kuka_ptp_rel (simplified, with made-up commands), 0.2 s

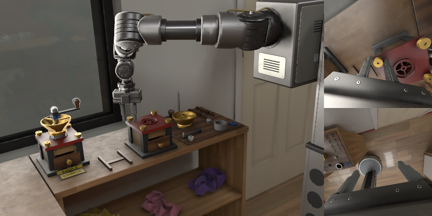R joints 130 40 -115 119 -77 27 166, 455 -282 368, 0 0 -100, 0 -100 0, 110. L joints 100 59 -125 90 -64 5 -98, 488 509 126, 0 0 -100, -62 -78 0, 34. Torso joints 807. Base. Camera -781 1090 674, 81 -47 -35, -52 -85 -5

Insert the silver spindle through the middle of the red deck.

R: PTP_REL {A1 0.01, A2 -0.01, A3 0.02, A4 0.04, A5 0.00, A6 0.00, A7 0.05}
L: PTP_REL {A1 1.42, A2 0.35, A3 0.39, A4 0.78, A5 -1.60, A6 0.33, A7 0.52}
